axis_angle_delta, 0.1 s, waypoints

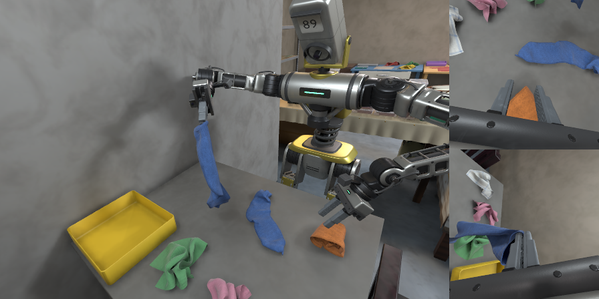R 551 -145 427, 67 61 -42, 36 23 90, 2. L 403 189 127, 40 -50 -77, -78 -63 1, 36. Base. Camera 943 330 637, -63 -63 -45, -68 73 -8

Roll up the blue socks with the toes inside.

right position: 2.6 3.2 -1.2; rotation: 0.26 0.40 -0.88 3.3; gripper: 0.3
left position: -0.1 -0.1 0.0; rotation: 0.69 0.24 -0.68 0.8
base: 0.0 0.0 0.0
